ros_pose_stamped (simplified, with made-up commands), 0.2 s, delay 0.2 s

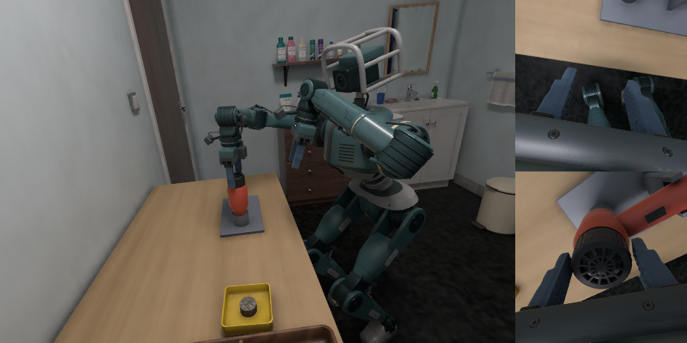R 529 2 180, 0 0 -100, -58 -81 0, 66. L 367 111 246, 27 -11 -96, -35 -94 1, 54. Base. Camera 733 777 530, -32 -87 -38, -92 38 -9
right_pose: {position: {x: 0.5286, y: 0.0015, z: 0.1804}, orientation: {x: 0.952, y: -0.306, z: 0.001, w: 0.001}}
right_gripper: {position: 0.0663}
left_pose: {position: {x: 0.3669, y: 0.1108, z: 0.2457}, orientation: {x: 0.973, y: -0.178, z: 0.142, w: 0.030}}
left_gripper: {position: 0.0538}
base: {forward: 0.0000, left: 0.0000, turn_left: 0.000}

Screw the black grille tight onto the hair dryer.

right_pose: {position: {x: 0.5282, y: 0.0021, z: 0.1795}, orientation: {x: 0.960, y: -0.279, z: 0.003, w: 0.001}}
right_gripper: {position: 0.0263}
left_pose: {position: {x: 0.3669, y: 0.1110, z: 0.2457}, orientation: {x: 0.973, y: -0.178, z: 0.142, w: 0.030}}
